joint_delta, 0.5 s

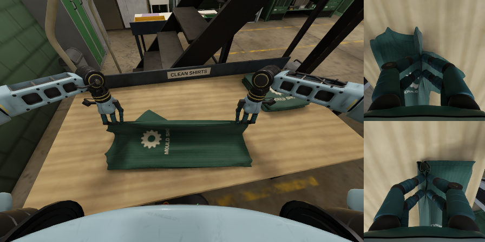R joints 99 58 -110 99 97 -82 -142, 463 -286 103, -11 0 -99, -99 -1 11, 1, tips 18 -6 131, 19 12 132, -19 12 132, -19 -7 132. L joints 99 61 -109 99 -84 83 37, 461 306 103, -10 0 -99, 99 1 -10, 0, tips 18 1 130, 19 -16 130, -19 -14 129, -19 3 127. Torso joints 682. Base. Head 0 54. Camera 127 0 572, 58 0 -81, 0 -100 0

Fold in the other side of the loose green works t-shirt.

R552538492563531451521499t500528482i500460471m500461471r500539469 L533542514562522558521499t500478484i500537477m500531481r500472479 B500500500 E499500
